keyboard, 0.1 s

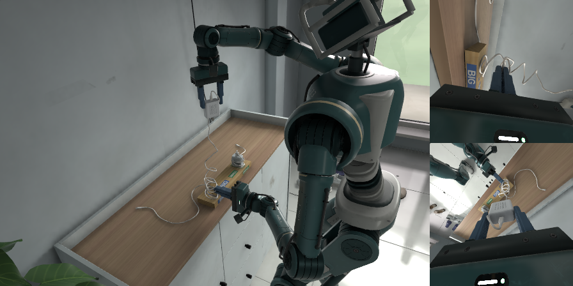R -42 387 935, -2 100 3, -91 -1 -41, 53. L -47 737 916, -85 -1 53, 2 -100 0, 3. Base. Camera 809, -4 50 86, 100 8 0

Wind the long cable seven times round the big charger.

R> d1 w4 q9 x9 L> z2
